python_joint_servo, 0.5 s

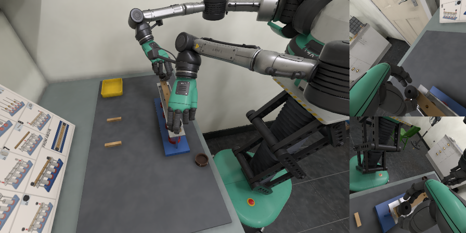R joints 91 34 -90 49 124 -100 -109, 537 -228 162, 0 1 -100, -59 81 0, 37, tips 15 20 124, 24 73 125, 6 73 125, -10 40 66, -21 39 60. L joints 101 10 -103 77 72 -105 129, 537 52 164, -1 1 -100, -42 -91 0, 36, tips 15 -22 124, 24 -74 125, 6 -73 125, -10 -40 65, -21 -39 59. Torso joints 311. Base. Camera 619 401 551, -15 -69 -71, -98 21 0
right.servo_j([1.587, 0.595, -1.568, 0.857, 2.169, -1.753, -1.898])
right.gripper.move(0.037)
right.move_thumb(0.015, 0.020, 0.124)
right.move_index(0.024, 0.073, 0.125)
right.move_middle(0.006, 0.073, 0.125)
right.move_ring(-0.010, 0.040, 0.066)
right.move_little(-0.021, 0.039, 0.060)
left.servo_j([1.757, 0.176, -1.805, 1.344, 1.251, -1.826, 2.259])
left.gripper.move(0.036)
left.move_thumb(0.015, -0.022, 0.124)
left.move_index(0.024, -0.074, 0.125)
left.move_middle(0.006, -0.073, 0.125)
left.move_ring(-0.010, -0.040, 0.065)
left.move_little(-0.021, -0.039, 0.059)
torso.move(0.311)
base.move(0.000, 0.000, 0.000)

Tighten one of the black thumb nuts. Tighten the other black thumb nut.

right.servo_j([1.586, 0.602, -1.566, 0.865, 2.169, -1.746, -1.887])
right.gripper.move(0.020)
right.move_thumb(0.015, 0.028, 0.124)
right.move_index(0.024, 0.065, 0.125)
right.move_middle(0.006, 0.065, 0.125)
left.servo_j([1.757, 0.178, -1.805, 1.347, 1.248, -1.822, 2.252])
left.gripper.move(0.018)
left.move_thumb(0.015, -0.030, 0.125)
left.move_index(0.024, -0.066, 0.125)
left.move_middle(0.006, -0.066, 0.125)
left.move_ring(-0.011, -0.040, 0.066)
left.move_little(-0.021, -0.038, 0.060)
